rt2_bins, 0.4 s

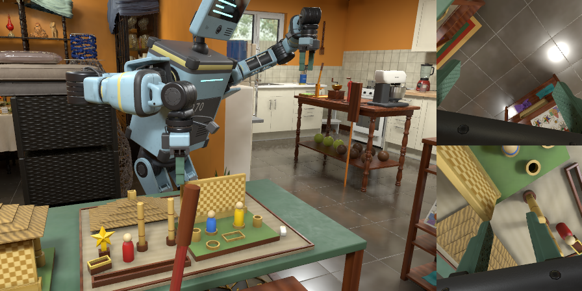R 405 -548 178, 0 0 -100, 61 -80 0, 40. L 468 251 448, 0 0 -100, 0 100 0, 110. Base. Camera 907 -1187 467, -50 83 -25, 85 52 2

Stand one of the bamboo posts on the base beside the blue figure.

0 107 67 122 128 126 78 161 128 128 128 128 128 128 0 128 128 128
